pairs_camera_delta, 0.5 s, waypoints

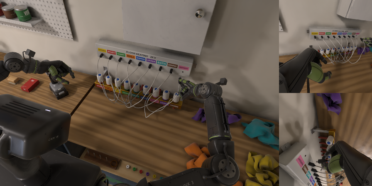R 212 -53 933, -49 -59 65, 10 70 71, 0, tips 12 35 124, 17 56 126, 6 45 63, -10 43 56, -22 42 51. L -327 -66 859, 66 67 34, -34 67 -66, 16, tips 15 -25 124, 15 -69 125, 6 -44 74, -10 -40 66, -22 -39 60. Base. Camera 875, 1 -70 -72

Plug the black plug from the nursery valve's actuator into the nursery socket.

R: position x=+11 y=-26 z=+24 rotation rx=+0.4 ry=+1.1 rz=+4.0 grip=-1 thumb thumb_x=+6 thumb_y=+28 thumb_z=-12 index index_x=+4 index_y=-28 index_z=-14 middle middle_x=+0 middle_y=+0 middle_z=+0 ring ring_x=+0 ring_y=+0 ring_z=+0 little little_x=+0 little_y=+0 little_z=+0 | L: position x=+0 y=+0 z=+0 rotation rx=+0.0 ry=+0.1 rz=+0.0 grip=+1 thumb thumb_x=+0 thumb_y=+0 thumb_z=+0 index index_x=+0 index_y=+0 index_z=+0 middle middle_x=+0 middle_y=+0 middle_z=+0 ring ring_x=+0 ring_y=+0 ring_z=-1 little little_x=+0 little_y=+0 little_z=-1 | base forward=+0 left=+0 turn_left=+0.0
